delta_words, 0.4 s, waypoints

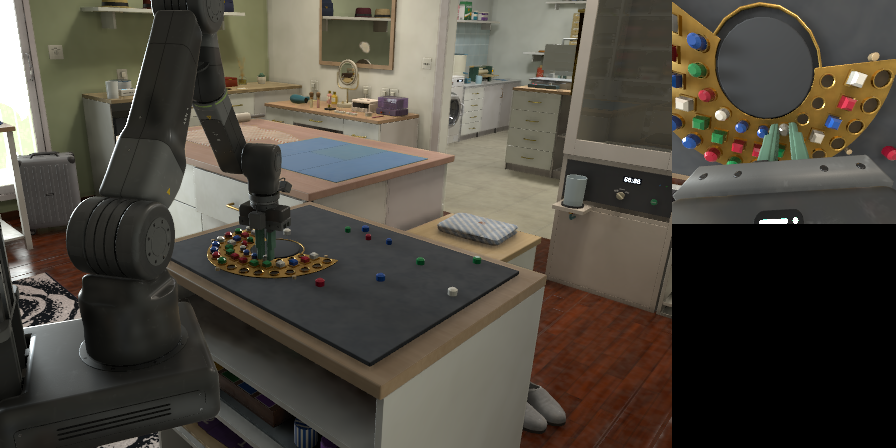R -155 503 1209, 0 100 0, 92 0 -39, 14. Base. Camera 533, 1 33 94, 100 -2 0

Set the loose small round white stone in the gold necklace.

R down 1 tipaway 0 open 15 B500500500
